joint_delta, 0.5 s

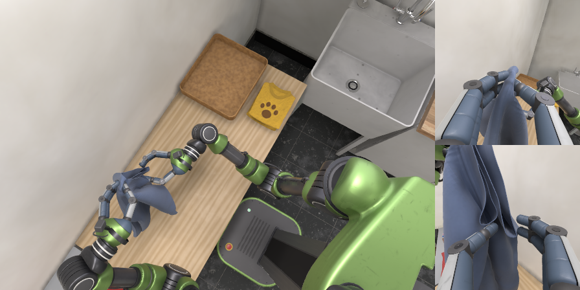R joints 0 11 113 92 -87 30, 595 -10 450, 67 74 8, 74 -67 0, 31, tips 0 -25 146, 12 23 146, -12 23 146. L joints 8 37 113 103 -106 67, 586 63 600, 49 -85 -17, -87 -50 0, 0, tips 0 8 145, 12 -6 147, -12 -6 146. Torso joints 698. Base. Camera 319 -15 1373, 12 -20 -97, -86 -51 0

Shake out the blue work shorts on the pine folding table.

R500500500500500500482t500510500i500491500m500491500 L500501500500500501500t500470480i500523486m500523487 B500500500
